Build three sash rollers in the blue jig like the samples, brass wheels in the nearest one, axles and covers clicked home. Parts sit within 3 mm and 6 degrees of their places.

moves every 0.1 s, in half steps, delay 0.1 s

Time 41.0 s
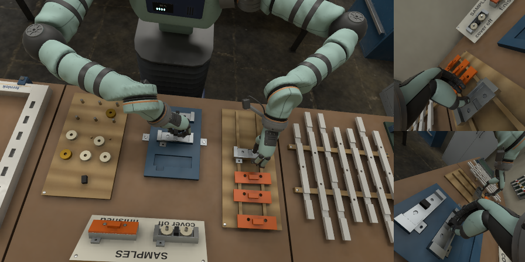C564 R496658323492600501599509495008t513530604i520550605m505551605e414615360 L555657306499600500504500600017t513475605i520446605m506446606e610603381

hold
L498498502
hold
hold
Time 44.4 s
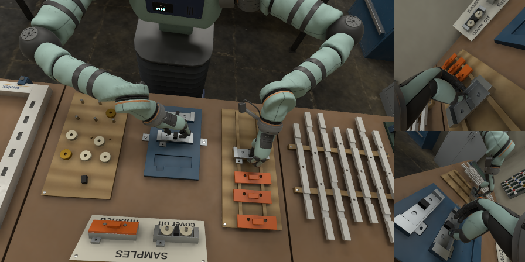C564 R496659323502600500599498489023t513522604i520557605m506557605e409619361 L554662306499600500504500600000t513467605i520455605m505455606e609605380

hold
hold
R478492491498498500500 L498486502
R455490477496496500500 L494474502
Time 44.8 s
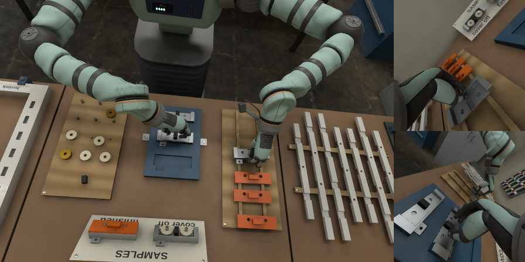C564 R496659323502600500599498489025t513521604i520558605m506558605e409619361 L554662306499600500504500600000t513466604i520456605m503457605e609605380

R431492464494492500500e472498509 L470466499
R415496456492488500500 L440464495
R407498452490488500500 L414474492t501482493m501508496e451498447
R405498450488488502500 L396488490e437502439
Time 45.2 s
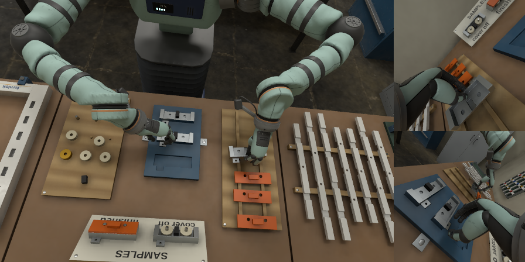C564 R482658315502600496600498495025t513521604i520558605m506558605e403619364 L548657305499600500504500600000t513467604i520456605m503457605e606604377

R407496452488486502500 L390494489
R407496452490486502500 L390496491498500502500
R407498452490488502500 L390496491
R409498452488488502500 L390496491
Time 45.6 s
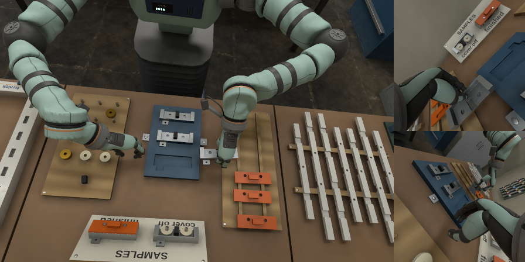C564 R462658303503599488600498506025t513520604i520558605m506558605e399620366 L525656302499600500504500600000t513467605i520456605m504457605e591605364

R409498452488488502500 L392498491
R413498454490490502500 L398502492498500502500
R431500462492492502500 L422514494
R453502475494494502500 L452522497
